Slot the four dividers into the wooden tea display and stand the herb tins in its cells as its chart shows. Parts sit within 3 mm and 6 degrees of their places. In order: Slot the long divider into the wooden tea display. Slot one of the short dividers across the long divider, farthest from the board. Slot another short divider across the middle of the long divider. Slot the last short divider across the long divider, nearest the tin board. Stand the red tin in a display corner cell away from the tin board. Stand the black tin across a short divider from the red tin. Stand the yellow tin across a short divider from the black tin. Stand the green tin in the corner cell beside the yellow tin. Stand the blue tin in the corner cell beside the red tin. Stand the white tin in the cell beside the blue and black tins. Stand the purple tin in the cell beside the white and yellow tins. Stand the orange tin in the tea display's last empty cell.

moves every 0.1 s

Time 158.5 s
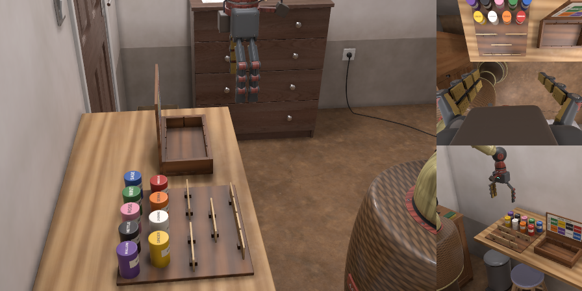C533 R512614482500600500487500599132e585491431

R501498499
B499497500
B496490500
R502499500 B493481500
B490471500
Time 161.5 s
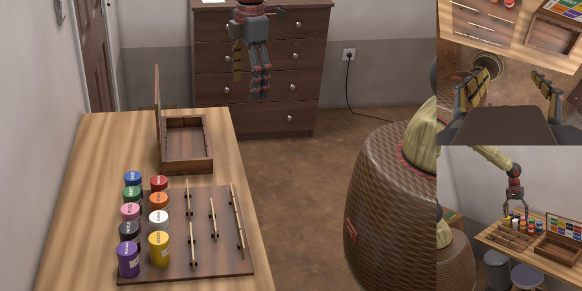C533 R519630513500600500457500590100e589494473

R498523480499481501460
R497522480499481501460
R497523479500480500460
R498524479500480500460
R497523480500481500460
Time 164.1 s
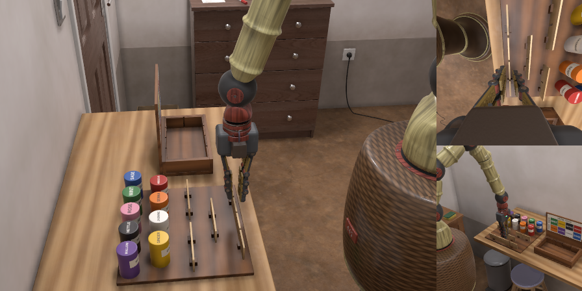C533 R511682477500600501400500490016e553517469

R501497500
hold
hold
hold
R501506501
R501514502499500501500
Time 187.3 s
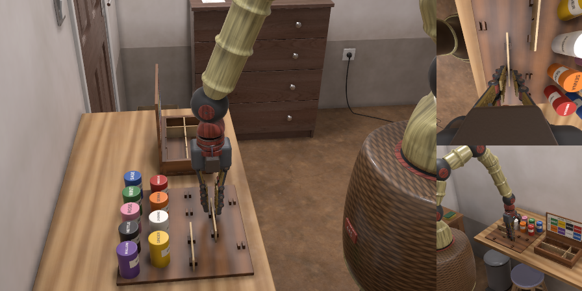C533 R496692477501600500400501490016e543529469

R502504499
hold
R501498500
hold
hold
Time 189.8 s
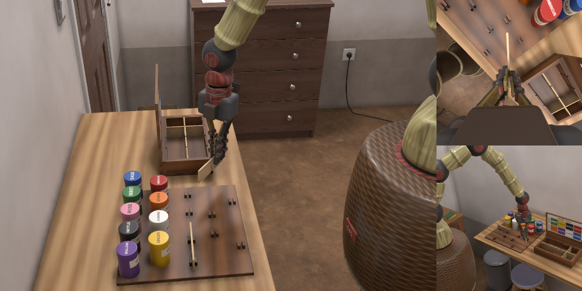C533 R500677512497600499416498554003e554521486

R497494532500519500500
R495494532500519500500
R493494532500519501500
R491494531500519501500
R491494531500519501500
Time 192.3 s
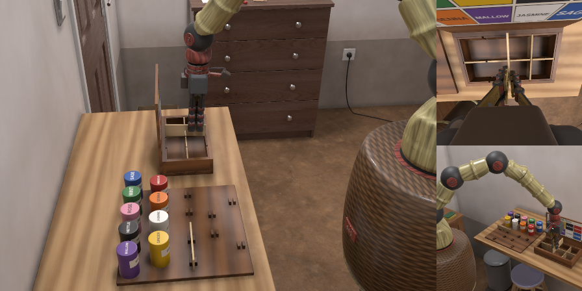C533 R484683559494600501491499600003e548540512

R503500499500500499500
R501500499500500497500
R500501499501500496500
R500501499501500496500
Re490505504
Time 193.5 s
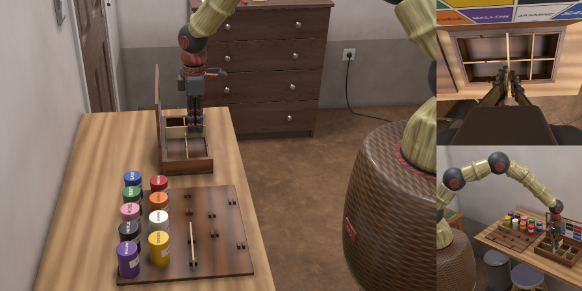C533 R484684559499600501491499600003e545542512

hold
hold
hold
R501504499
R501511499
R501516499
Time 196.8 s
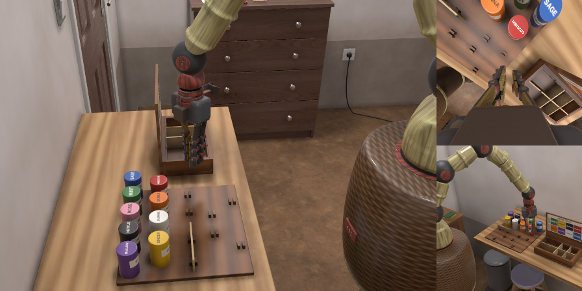C533 R484677506499600501422499562016e545526484

R502496457500480500500
R502496457499481500500
R502496457499481500500
R501496458499480500500
R501496458500480500500
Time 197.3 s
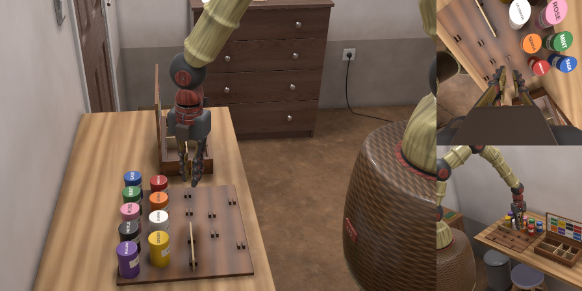C533 R483676484499600500405499531016e545523472

R502497457500480499500
R502498457499480499500
R501499457499480500500
R501502457499481500500
R502508459499485500500
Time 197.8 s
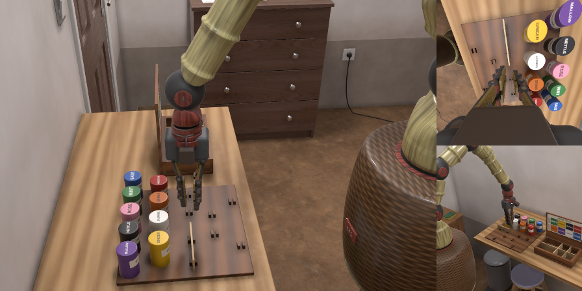C533 R484676461500600501400500496016e545522460

R501513464499489500500
R501516478499494500500
R501514492
R501508500
Re492501499
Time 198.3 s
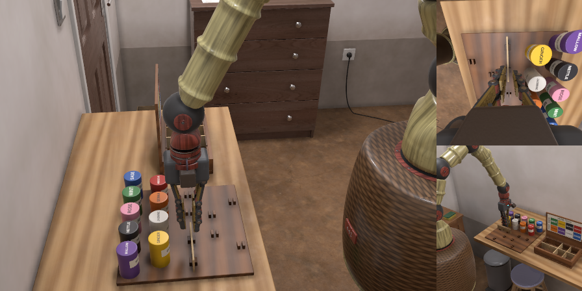C533 R483683453500600500401500489016e541526454

R502498501500500501500
R502498501
hold
hold
hold
R501499502
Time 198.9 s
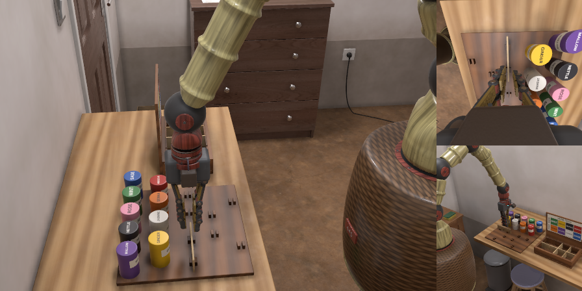C533 R484683453500600500401500488016e541526454

hold
R501499502
hold
hold
hold
R501504501500501500500
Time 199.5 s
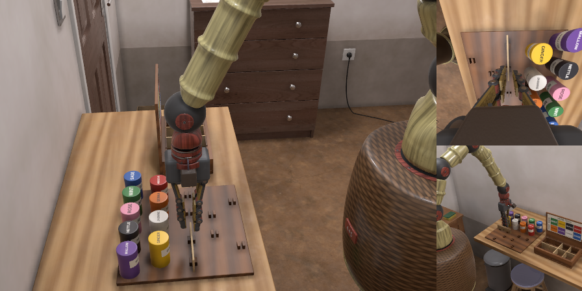C533 R484683454500600500401500489016e541526455

R502511502
R503517502500501499500
R501517501499501500484
R501514501
R502509501
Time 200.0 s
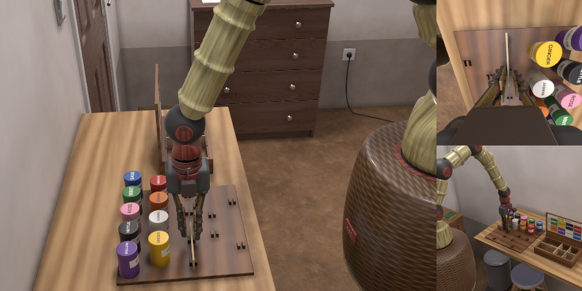C533 R484691454500600499400500490016e537531455

hold
R501500500
hold
hold
hold
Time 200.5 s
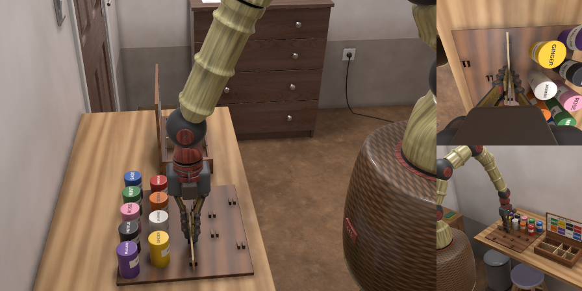C533 R484692454500600499400500490003e536532455

hold
R501489501
R501479504500501500500
R503471516500506500500
R506472529500511500500
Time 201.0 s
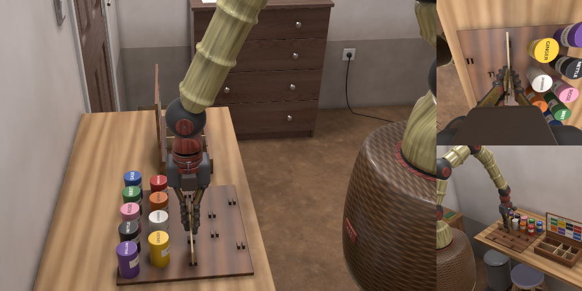C533 R484686456500600500400500494003e540528457

R507478536500515500500
R507485537500518500500
R506490536500519500500
R506492535500520501500
R507493535500520501500
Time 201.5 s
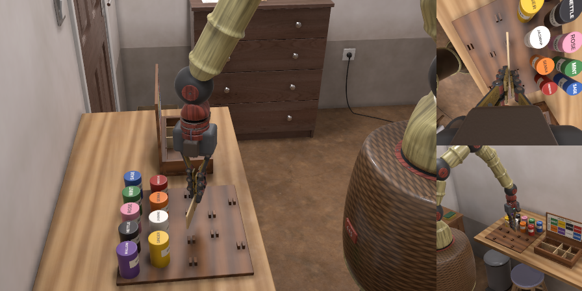C533 R487679475499600499403499525003e545522467

R508493536500519501500
R507493536500519500500
R507494536500519500500
R506494535500519500500
R506494535500519501500
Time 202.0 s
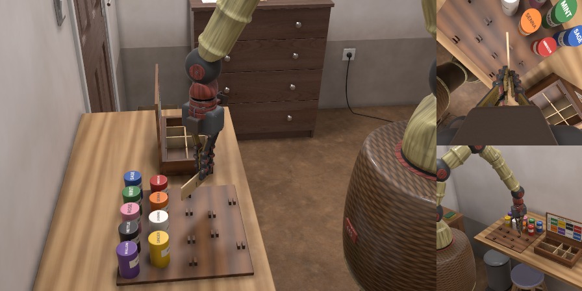C533 R491676494497600498417499556003e549521478

R505493535500520501500
R504493536500520500500
R503494536500519500500
R501494536501519500500
R499493535501519501500
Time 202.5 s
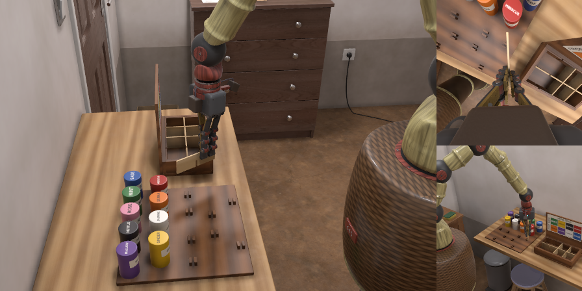C533 R492674513496600498442499582003e552521488

R497493535500519501500
R495494535500520501500
R493494535500520500500
R491495535500519500500
R491498534500518501500
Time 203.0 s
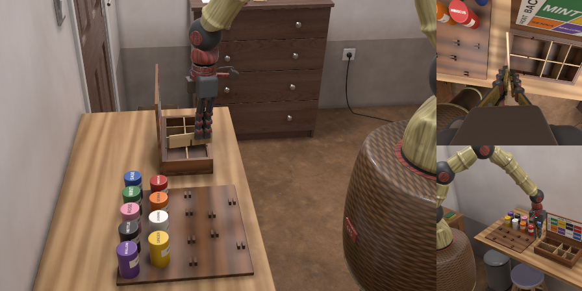C533 R489671532495600499474500597003e552524497

R492507532501515501500
R493515527501511501500
R496517516500506500500
R499514505
R501506499501500501500
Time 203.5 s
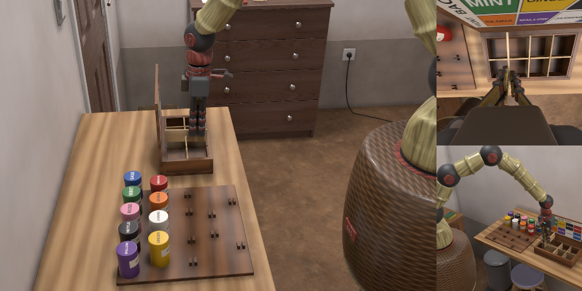C533 R485678544495600499491500600003e548532504

hold
hold
hold
hold
hold
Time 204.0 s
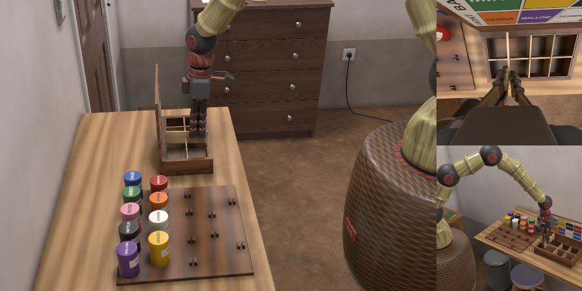C533 R486679543494600500490499600003e548532504

R501498498
hold
hold
hold
hold
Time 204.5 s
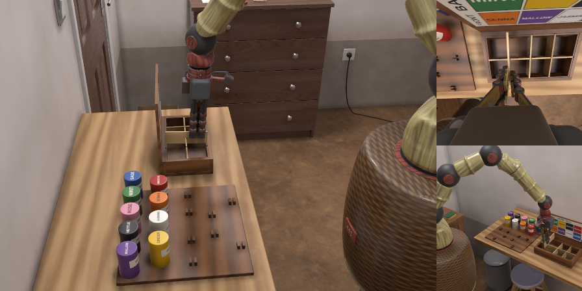C533 R486679543494600500490499600003e548532504

R501502500
R501505500
R501507500
R501505500
R503503499
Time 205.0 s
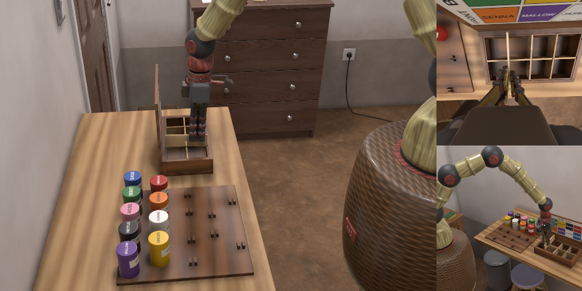C533 R485682544494600500490499600003e547534505

R503501499501501500500
R503500499501501498500
R501500499501500497500
R500501499500500496500
R500501499500500496500
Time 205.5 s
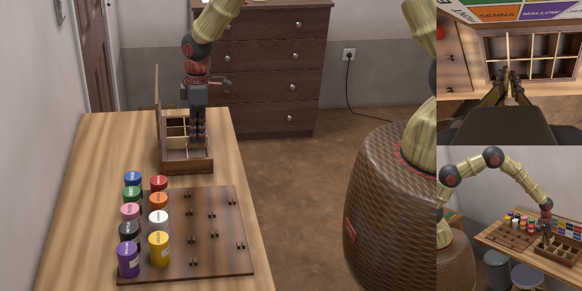C533 R486683543499600501491499600003e546535504

R500500499
hold
hold
hold
hold
hold
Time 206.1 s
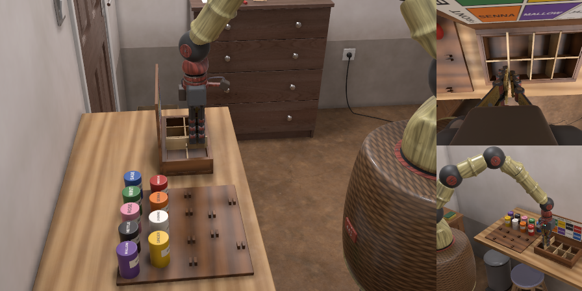C533 R485684543500600501491499600003e545536504

hold
hold
R501504499
R501510499
R502515499
R501515499
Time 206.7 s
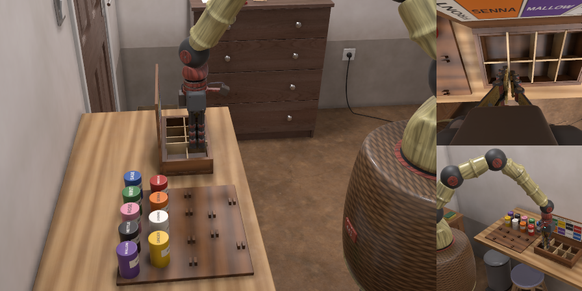C533 R485689543500600501491499600003e543539505

R501512499
R501507499500500500510
hold
hold
hold
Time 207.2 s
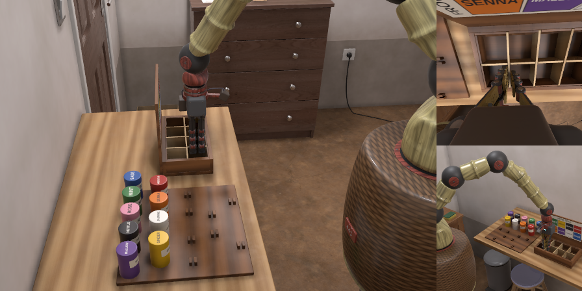C533 R485692543500600501491499600010e542542506

hold
hold
hold
hold
R501489499500500500535
R501478498500499501500
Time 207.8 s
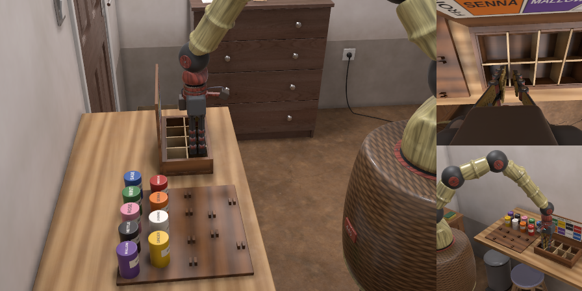C533 R485690543500600501491499600016e542541506

R498467489499495502500
R496465478498491504500
R493470468497487506500
R491478462496484506500
R490484459495483506500
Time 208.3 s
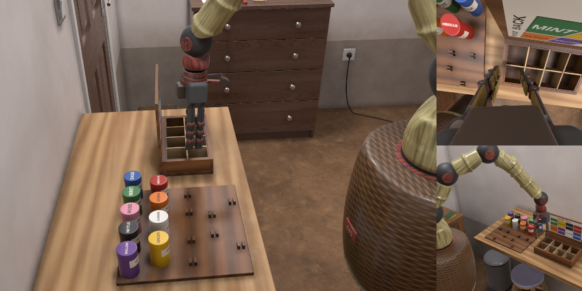C533 R482676530492600496470502596051e547529498

R489487459495483507500
R488489458495483508500
R487488459495482508500
R484487460495482507500
R481488461495483507500
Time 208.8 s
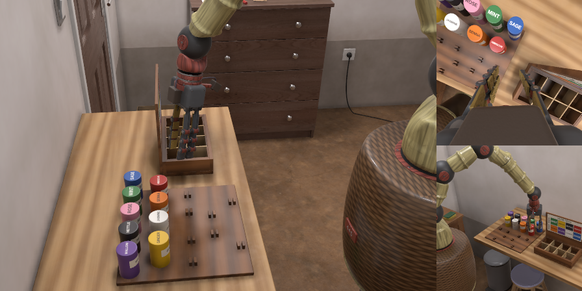C533 R474670509483597484442503582051e549525490

R477489462495483508500
R476492464495483508500
R478502469496485506500
R482512475497488505500
R490516485498493503500
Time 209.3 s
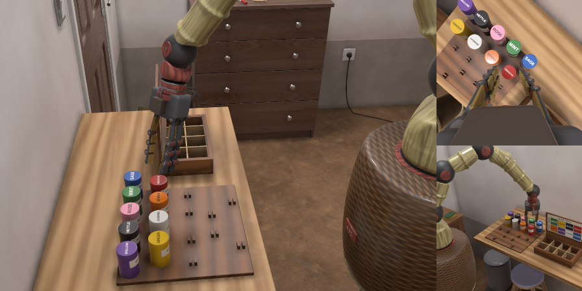C533 R463672493478594474423500564051e545529486

R497513494
R501507499499500501500
hold
hold
hold
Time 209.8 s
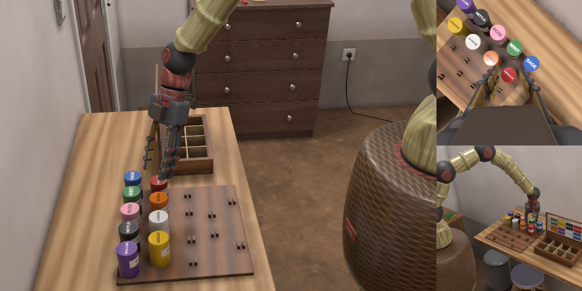C533 R462675493477593472423500564051e543531486

R502504499
R503510500
R503516500
R502517499500500501491
R502514499
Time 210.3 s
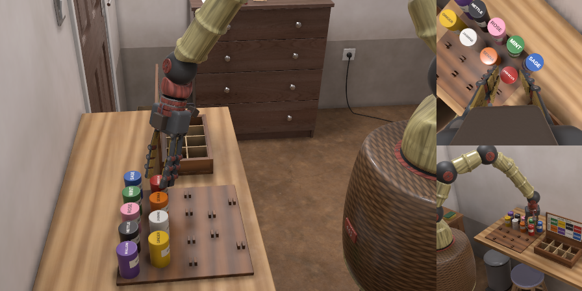C533 R463682493477593472423500564051e541535487

R501508499
R501502499
Re491502502
hold
hold
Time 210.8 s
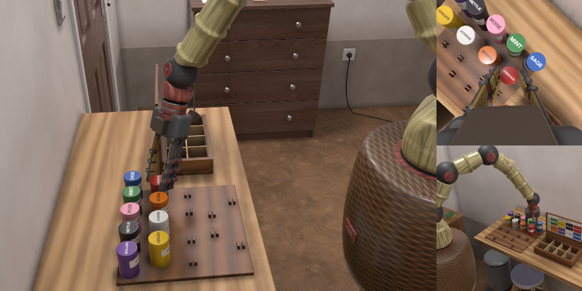C533 R463683493477593472423500564044e539537488

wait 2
R502489500
R505479502
R516470511
R529471521
R538477530
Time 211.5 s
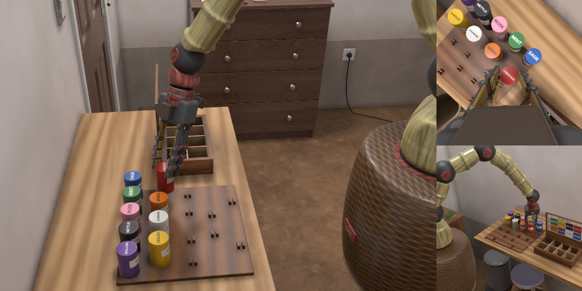C533 R469674497477593473423499564044e546529489

R540485535
R534490541
R524491547
R511490552
R501490554
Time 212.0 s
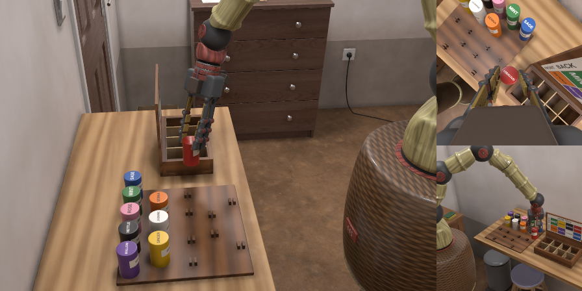C533 R483668520476593472423500564044e556525500

R493491554
R488492554501500500500
R485491553
R485491552
R485491552
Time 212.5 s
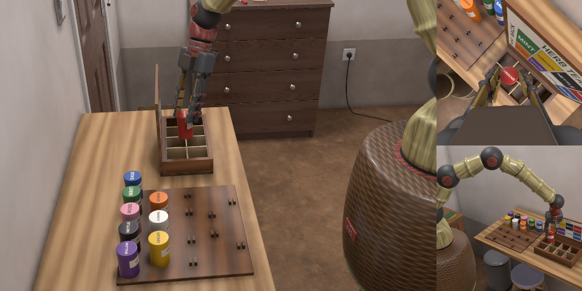C533 R477664548477593472423500563044e554534513

R485492552
R485494553
R486498551501500501500
R488506544
R491512533
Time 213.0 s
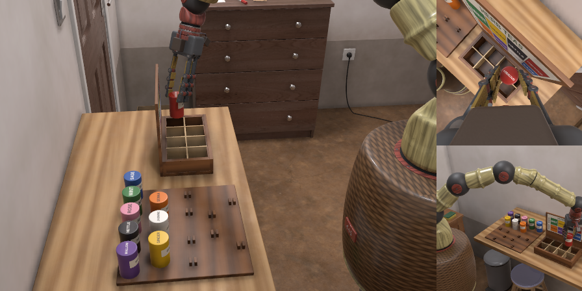C533 R469664575477593472422500563044e550550527

R495514517
R499512505
R501506498
hold
hold
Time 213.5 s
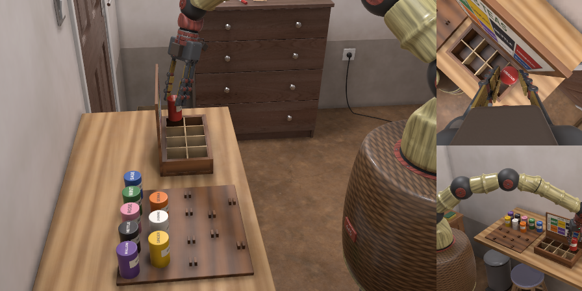C533 R468669580477593473423499563044e549557530

R501498499501500500500
hold
hold
R501508500
R500518501500501500500
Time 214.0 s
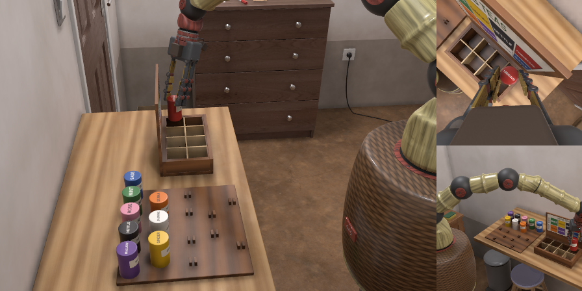C533 R467670580477594474423499563044e548558530

R500526500500501500500
R500523500
R502518498
R502509499
R502504499
